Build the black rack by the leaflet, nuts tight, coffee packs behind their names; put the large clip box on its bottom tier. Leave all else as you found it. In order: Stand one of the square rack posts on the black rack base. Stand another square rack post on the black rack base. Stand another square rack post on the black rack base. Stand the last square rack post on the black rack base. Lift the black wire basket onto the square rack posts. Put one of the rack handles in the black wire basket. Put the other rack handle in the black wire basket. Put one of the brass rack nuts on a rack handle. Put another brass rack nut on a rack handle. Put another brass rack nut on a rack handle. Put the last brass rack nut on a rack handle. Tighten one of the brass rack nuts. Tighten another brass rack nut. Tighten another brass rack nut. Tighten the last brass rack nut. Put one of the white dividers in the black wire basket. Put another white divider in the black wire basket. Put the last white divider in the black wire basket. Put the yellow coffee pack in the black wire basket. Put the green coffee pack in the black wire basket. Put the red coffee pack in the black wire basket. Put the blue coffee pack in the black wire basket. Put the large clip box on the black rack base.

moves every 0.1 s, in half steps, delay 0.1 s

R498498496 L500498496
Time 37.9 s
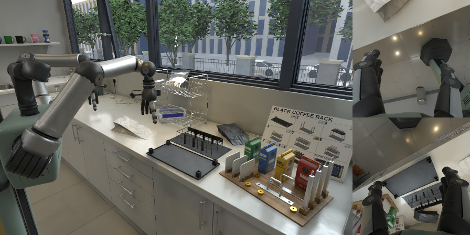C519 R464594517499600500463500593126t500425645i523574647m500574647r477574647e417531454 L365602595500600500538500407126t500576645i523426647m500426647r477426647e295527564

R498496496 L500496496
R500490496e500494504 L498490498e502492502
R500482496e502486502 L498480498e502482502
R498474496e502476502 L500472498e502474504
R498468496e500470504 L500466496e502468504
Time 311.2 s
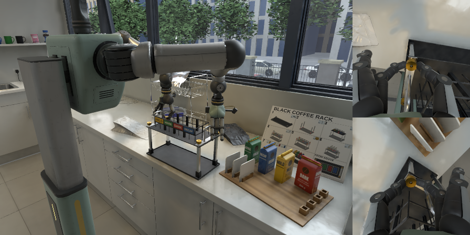C519 R547614508500600500488500401018t500480644i523590639m500516646r477588640e542515440 L484615569500600500579500438018t500519644i523413641m500483646r477413641e421502586

R498498500500414500500t500499500 L496498500502414498500t500501500
R496498498500390500500t500499500m500501500e497480512 L498498498500390500500t500501500m500499500
R496498498500386500500i500513490r500512490 L498500500500386500500i500489491m500501500r500489491
R498498500500424500500t500505499i500514489m500493498r500510492 L496500500500424500500t500495499i500491493m500508498r500491492
R498498500500470500500t500510497i500509493m500486495r500503498 L496498500500470500500t500490497i500499499m500516495r500495496
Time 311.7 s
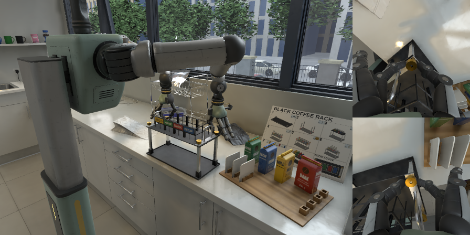C519 R547614508500600500563500422023t500478644i523591638m500519646r477594636e542511441 L484615569501600500599499513022t500521645i523404635m500481646r477404635e419508588

Rt500512496i500501499m500482493r500493505 L498498498t500487496i500506505m500518493r500505504
R496496500500504500500i500496503m500484494r500494505 L498498498500504500500i500506505
R496496500500540500500t500511496i500496503m500483494r500493505 L498498498500540500500t500489496i500507505m500515494r500506505e507486493
R496496500500586500500r500493504 L498498500500586498500t500491497i500507504m500513495r500506505
R498496498500610498500i500499501r500494504 L496498500500610500500t500492497i500507504m500511496
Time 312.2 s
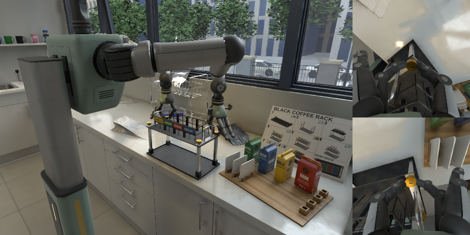C519 R547614509499600500551501414018t500480644i523590639m500516645r477591638e542511441 L484615569500600500600500498018t500520644i523408638m500484646r477407637e420508588

R498498498500614498500t500510497m500486495r500496503 L496498498500614500500t500493498i500505503m500509497r500503502
R498498498500578500500t500504499m500494498r500501500 L496498500500576500500t500497499i500499500m500504499r500499499
R498496498500528500500t500499500i500501500m500501500r500503498 L496498500t500501500i500496498m500501500r500497498
R498498498500464500500e499488508 L498498498500466500500m500499500e502506500
R498498498500412500500m500501500 L498498498500412498500
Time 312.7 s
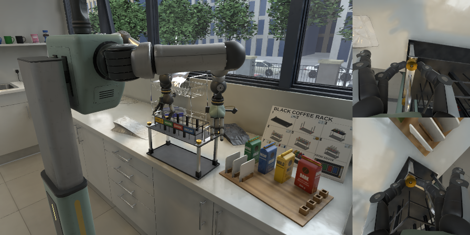C519 R547614508500600500490500400021t500479645i523590639m500517646r477588640e542515440 L483615569501600500580500440020t500521645i523411640m500483646r477408638e421502586

R496498500500390500500t500499500m500501500 L496498500500388498500t500501500m500499500
R496498500500386500500i500509493r500513490 L496500500500386500500t500499500i500488490m500501500r500492493
R498496500500424500500t500505499i500512490m500492498r500510492 L498500500500424500500t500494498i500490492m500509497
R498498500500468500500t500510497i500508494m500485495r500503498 L498500500500470500500t500489496i500498498m500516494r500496497
Rt500513496i500502499m500481493r500496503 Lt500487495i500506505m500519492r500506505
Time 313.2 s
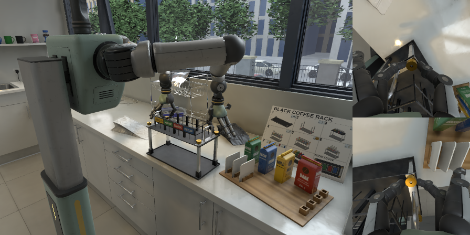C519 R547614508499600500567500426021t500479644i523594636m500517646r477598633e542511441 L483615569501600500598499519019t500521645i523401632m500483646r477401632e419509588

R496498498500504500500i500497502m500483493r500494505 L498498498500504500500t500488496i500506505m500517493r500506505
R496498498500542500500t500512496i500495503m500482493r500494505 L498498498500540500500i500507505m500517493r500506505
R496498500502588500500t500511496i500495503m500483493r500493505e500512502 L498498498500586500500i500507504r500505504e511474489
R498498500502610498500i500494504m500484494r500496503 L496498500500610500500i500507504
R498498498500612498500t500509497i500495503m500486495 L496498500500612500500t500491497i500505503m500514495
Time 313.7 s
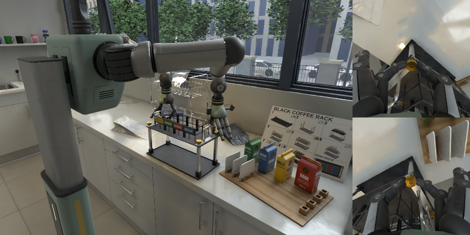C519 R547614509499600500540501408018t500481644i523591638m500516646r477591638e542512441 L484615569501600500599500487018t500520644i523410639m500484646r477408638e420506587

R498498498500578500500t500504499i500499501m500494498r500501499 L496498500500578500500t500496499i500499500m500506498r500499499
R498498498500528500500t500499500i500503498m500501500r500502498 L496498498500528500500t500500499i500496498m500499500r500497498
R498498498500464500500r500502499 L496498498500466500500t500501500
R498498498500412500500m500501500r500505496 L496498500500414498500m500499500
R498498500500390500500t500500499m500501500r500504497e498482514 L498498500500388498500t500501500
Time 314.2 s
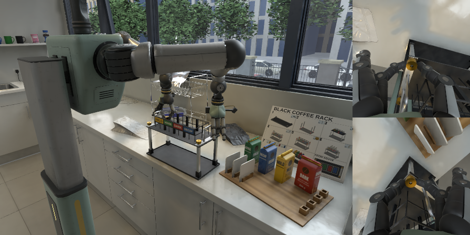C519 R547614508500600501508501400022t500478645i523590639m500518646r477589640e542514440 L484615569501600500589500454021t500521644i523410639m500482646r477409639e421503586

R496496500500390500500t500499500m500502500 L496498500500388500500t500502500m500499500
R498498500500424500500t500498500 L496500500500424500500
R498498500500468500500 L498500498502470500500
Rt500499500i500504497m500502500r500504497 Lm500499500
R496498498t500499500i500508494r500507495 L498498498500500500500
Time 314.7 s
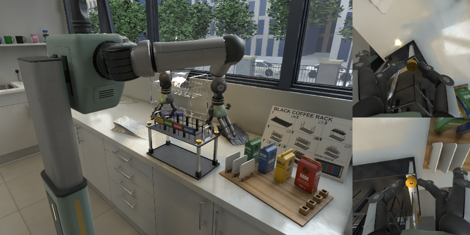C519 R547614509499600500568501427025t500477644i523591638m500520646r477592638e542511441 L483615569501600501598499519024t500523645i523410639m500482646r477408638e419509588

Rt500500501i500511491m500500501r500510492 Li500488490m500499501r500492493
Rt500504501m500497501 Lt500496501m500501501r500489491
Rt500502499i500505496m500496499 Lt500498500i500490492m500503500r500490492
Rt500501500i500503498m500499500r500502498 Lt500493498i500499500m500510497r500495496
R498498500500504498500t500501500m500499500 L498500500500504500500t500489496i500505504m500517493r500502502
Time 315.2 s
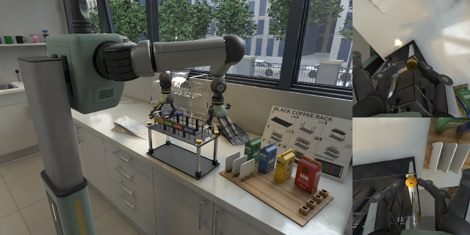C519 R547614508499600500568501426022t500479645i523602629m500519646r477601630e542511441 L483614569500600501598499519022t500522645i523399630m500482646r477400631e419509588

R498498500500540498500t500506499i500499501m500492498r500500499 L498500498500540500500t500488496m500517493r500507506
R496498498500586500500t500511497i500495504m500485495r500497502 L498498498500586500500t500488496i500506505m500517493r500508506e511476489
R498498498500612500500t500513495i500493506m500480492r500495504e502516498 L496498498500612500500i500507505r500507505
R498498498500614500500t500509497m500485495 L496498498498614500500t500490497i500506504m500515495
R496498498500576500500t500503499i500501500m500495498r500502499 L496498500498574500500t500496499i500501500m500506498r500499499
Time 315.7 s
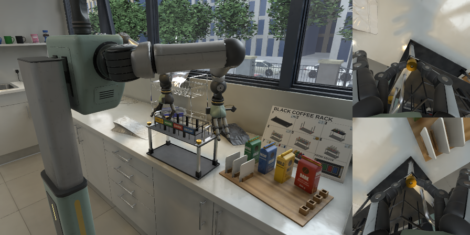C519 R547614509500600500509501400018t500481645i523598633m500516646r477594636e542513440 L483615569501600500590500456018t500520644i523407637m500485645r477408638e420505587

R498498498500526500500t500499500i500504496m500501500r500506496 Lt500501500i500495496m500500499r500496497
R498498498500464500500t500499500i500505496m500502500 L496498498500466500500m500499500r500497498
R498498498500414500500t500499500m500502500 L496498498502414500500t500501500e499520506
R496498500500390500500t500499500m500502500 L498498500502388498500i500499499m500499500r500499499
R496498500500388500500i500504497m500500501r500505495 L498500500500386498500i500493494r500492493
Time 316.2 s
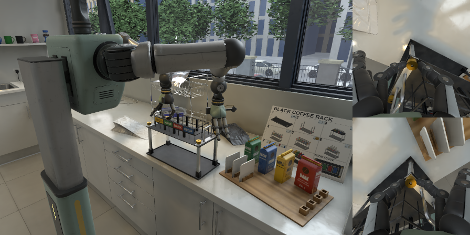C519 R547614508499600500528501404023t500478645i523600632m500519646r477597634e542513440 L483614569501600500596500474022t500522645i523404634m500482646r477405636e420504587

R496498500500422498500t500504499i500502498m500494499r500505496 L496500500500422500500t500494499i500496497m500508498r500495495
R498496500500468498500t500509497i500499501m500486495r500501499 Lt500490497i500502502m500515495r500501501
Rt500514495i500494505m500480491r500497502 L498498498500496500500t500487495i500506504m500518493r500506505
R498498498500504500500t500511496m500484493r500493506 L498498498500502500500t500488496i500506505
R496498500500542500500t500510497i500494505m500485495 L498498498500540500500t500488496i500507505r500507505
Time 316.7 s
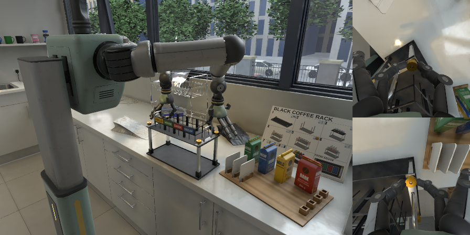C519 R547614508500600500568500427018t500481644i523600631m500517646r477599633e542511441 L483615569500600500598500519018t500521644i523403634m500485645r477403634e419509588

R496496500502588500500t500509497i500494505m500486495r500493505e500510502 L498498498500588500500i500507504m500517493r500507504
R498496500502612500500i500493505r500493505 L498498498500612500500i500507504r500507504
R498498498500614500500t500507498i500495503m500488496r500496503 L496498498498614500500t500490497i500505503m500515495r500505503e511468487
R498498498500576500500t500503499i500501499m500495498r500501499 L496498498498576500500t500496499i500499500m500506498r500499500
R498498498500528500500t500501500i500505496m500499500r500504497 Lt500500499i500496498m500501500r500496498
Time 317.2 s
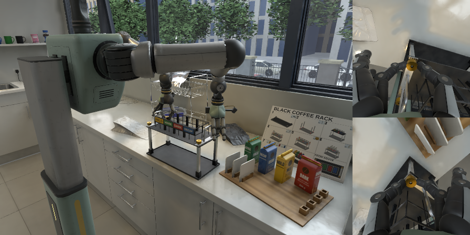C519 R547614509499600500492500400019t500480644i523590639m500517646r477590640e542514440 L483615569500600500581499441019t500521645i523413640m500484646r477413640e421503586

R500498498500466498500t500500499i500504497m500501500r500501499 L498498502502466498500t500500499m500499500
R502498500500414498500t500500499m500502500r500502498 L500498502502414498500t500501500
R500498500500388500500t500500499m500502500r500504497 L498500500500388500500m500499500
R498498498498386500500i500509493m500499499r500514489e497476512 L496500500500386500500i500488491r500488491
R496498498500422500500t500505499i500506495m500491497r500513490 L496498498500422500500t500495499i500491493m500508498r500491493
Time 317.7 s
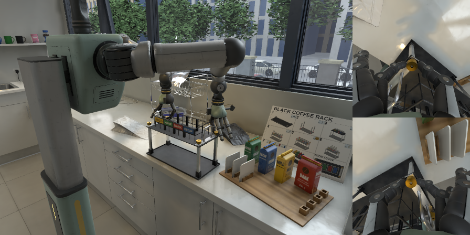C519 R547614509499600501548501412023t500479644i523594636m500519647r477589640e542513441 L484615569501600500600499496023t500522645i523409638m500482646r477409638e420506587

R496496498500470500500t500510497i500499500m500483494r500507494 L498498496500470500500t500490497i500498499m500516494r500498498
Rt500511497i500494505m500481494r500498501 Lt500488496i500506505m500520492r500504503
Rt500510497i500494505m500481493r500494504 Li500506505r500505504
Rt500510496i500493505m500481492r500496503 Lt500489496i500506505r500503502
R498498500500504500500t500509497i500493505m500483493r500498501 L499498494500506498500i500505503r500502501
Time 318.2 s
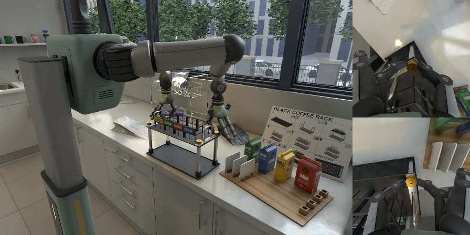C519 R547614508499600500568500426019t500481644i523595635m500517646r477592638e541510441 L483615570500600501598500520021t500521644i523405636m500482646r477408638e419509588

R498498500500540500500t500508497i500494504m500484494 L499496494498542498500i500504503r500502501
R498496500502586498500i500493504m500485494r500501499 L499496494498588498500i500503502r500504502e511474489
R498498500502610498500i500496502 L499498492498612500500t500488496i500504503m500516494r500505503
R500498498500614500500t500506498m500488496 L497498490498616500500t500490497i500502501m500513496
R498498496500580500500t500503499i500502499m500495498r500502499 L497498494500580500500t500496499i500499500m500506498r500499500
